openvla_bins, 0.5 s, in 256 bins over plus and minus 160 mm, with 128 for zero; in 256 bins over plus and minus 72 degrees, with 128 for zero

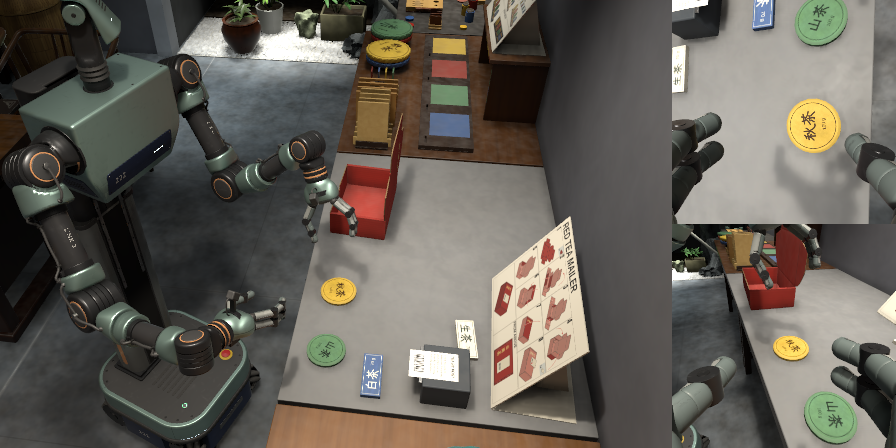R -161 175 1346, 49 -32 81, 87 22 -44, 69, tips 0 -44 146, 12 42 147, -12 42 146. L -7 25 1537, 27 93 26, -93 18 32, 90, tips 0 54 146, 12 -53 146, -12 -53 147. Base. Camera 2054, -1 -75 -67

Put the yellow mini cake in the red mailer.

128 128 128 128 128 128 141 128 128 128 128 128 128 128 128 128 144 207 179 164 120 148 255 128 144 128 128 112 128 128 112 128 128 128 128
